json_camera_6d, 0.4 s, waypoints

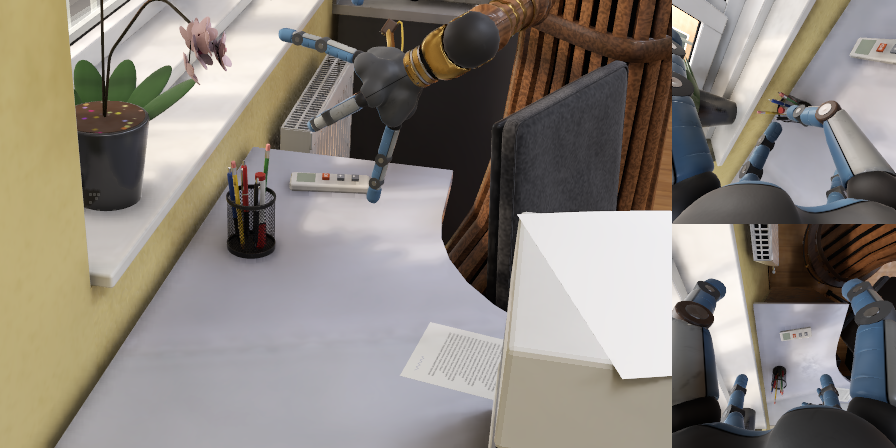R -22 -456 1989, -4 88 48, 56 41 -72, 195, tips 0 -110 179, 109 0 179, 0 109 179, -109 0 179. L -22 -165 1688, -78 36 51, 41 -33 85, 17, tips 0 19 179, 145 0 158, 0 -18 178, -145 0 159. Camera 892, 4 -88 -48
{"right": {"position": [-0.022, -0.456, 1.989], "rotation": [0.831, -0.239, 0.503, 0.555, 0.414, -0.721], "gripper": 0.195, "thumb": [0.000, -0.110, 0.179], "index": [0.109, 0.000, 0.179], "middle": [0.000, 0.109, 0.179], "ring": [-0.109, 0.000, 0.179]}, "left": {"position": [-0.022, -0.165, 1.688], "rotation": [-0.481, -0.870, -0.109, 0.407, -0.332, 0.851], "gripper": 0.017, "thumb": [0.000, 0.019, 0.179], "index": [0.145, 0.000, 0.158], "middle": [0.000, -0.018, 0.178], "ring": [-0.145, 0.000, 0.159]}}

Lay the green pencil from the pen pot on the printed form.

{"right": {"position": [-0.022, -0.456, 1.989], "rotation": [0.831, -0.238, 0.503, 0.555, 0.415, -0.721], "gripper": 0.195, "thumb": [0.000, -0.110, 0.179], "index": [0.109, 0.000, 0.179], "middle": [0.000, 0.109, 0.179], "ring": [-0.109, 0.000, 0.179]}, "left": {"position": [-0.042, -0.142, 1.699], "rotation": [-0.442, -0.892, -0.092, 0.437, -0.303, 0.847], "gripper": 0.019, "thumb": [0.000, 0.019, 0.178], "index": [0.146, 0.000, 0.158], "middle": [0.000, -0.019, 0.178], "ring": [-0.146, 0.000, 0.158]}}
